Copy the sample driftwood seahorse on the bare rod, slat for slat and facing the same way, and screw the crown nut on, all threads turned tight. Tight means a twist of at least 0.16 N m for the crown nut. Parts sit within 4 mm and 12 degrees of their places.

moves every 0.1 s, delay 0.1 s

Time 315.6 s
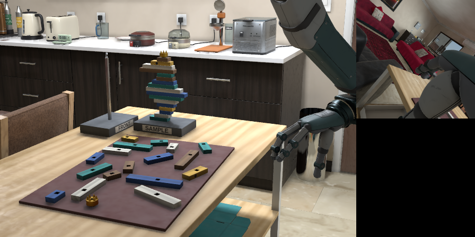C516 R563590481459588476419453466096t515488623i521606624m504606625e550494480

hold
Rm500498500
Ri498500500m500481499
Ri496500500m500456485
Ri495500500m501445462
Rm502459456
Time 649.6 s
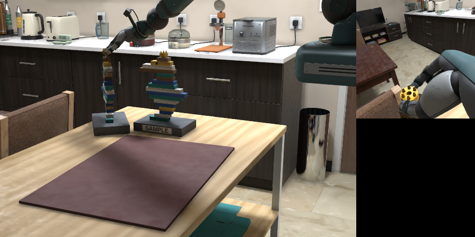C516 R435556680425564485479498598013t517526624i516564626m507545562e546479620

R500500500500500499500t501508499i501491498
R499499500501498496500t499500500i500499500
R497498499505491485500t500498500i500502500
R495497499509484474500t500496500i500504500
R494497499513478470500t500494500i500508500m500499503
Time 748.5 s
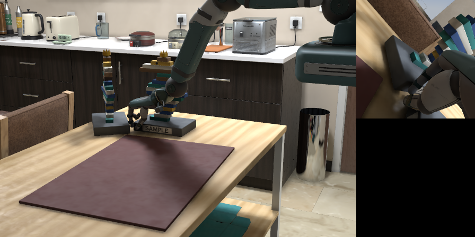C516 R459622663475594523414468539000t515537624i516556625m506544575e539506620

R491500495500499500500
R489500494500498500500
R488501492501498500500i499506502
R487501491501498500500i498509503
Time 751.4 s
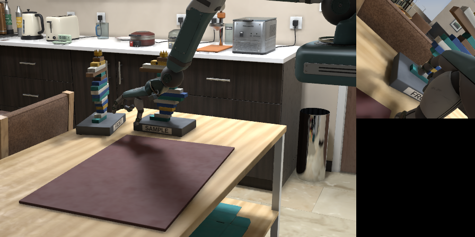C516 R455609650470595513416468544048t515508624i515599623m506544575e538493614

R534455484483513505500i500494501
R535455484484513505500
R535456484486512504500
R534456483488510503500
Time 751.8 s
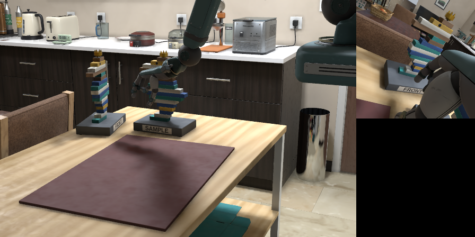C516 R472587642462592495431476568041t515508624i515585625m506544575e549465609

R534456482491507502500
R528464485495504501500
R514482492
R503496498499501500500
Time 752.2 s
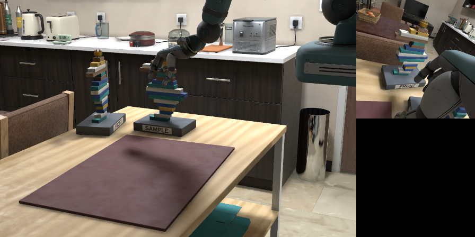C516 R484571635458590489439481577041t515508624i515585626m506544575e560450604

hold
hold
hold
hold
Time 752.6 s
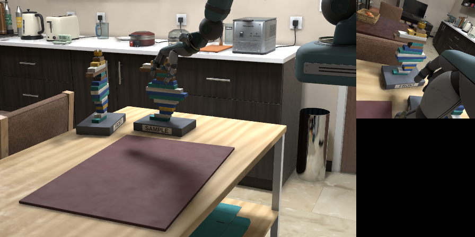C516 R484571635458590488439482577041t515508624i515585626m506544575e560450604

R500499499
hold
R500499500500500500500
R500500500
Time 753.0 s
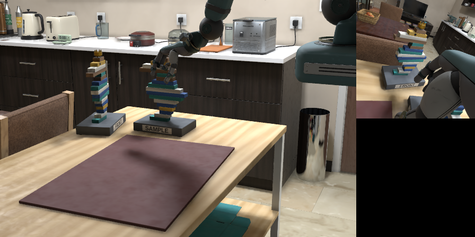C516 R484570635458590488439482577041t515508624i515585626m506544575e560450604

hold
hold
hold
hold
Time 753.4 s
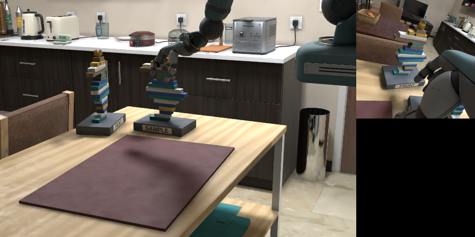C516 R484570635458590488439482577041t515508624i515585626m506544575e560450604

hold
hold
hold
hold
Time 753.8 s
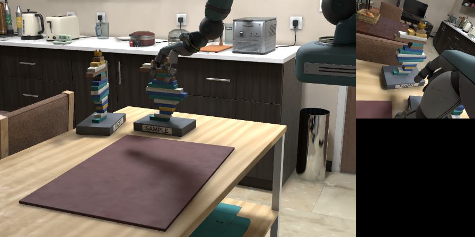C516 R484570635458590488439482577041t515508624i515585626m506544575e560450604

hold
hold
hold
hold
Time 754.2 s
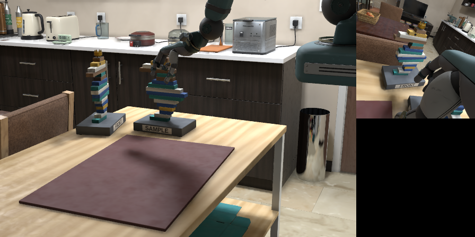C516 R484570635458590488439482577041t515508624i515585626m506544575e560450604

done
